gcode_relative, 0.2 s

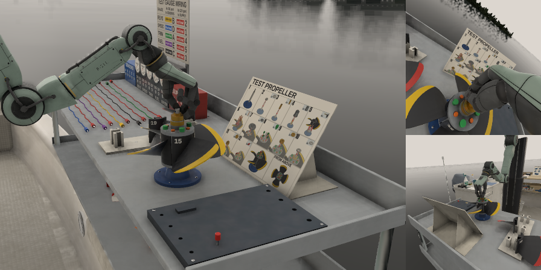R 662 -12 1090, 2 1 -100, 99 -15 1, 0, tips 38 59 142, 33 67 151, 9 71 152, -14 52 67. Base. Camera 150 -1184 1466, 42 84 -33, 90 -44 1

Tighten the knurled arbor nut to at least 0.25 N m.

M100 (thumb) 0.0 0.5 -0.9
M100 (index) 0.4 -1.3 0.4
M100 (base) -0.1 0.0 0.1
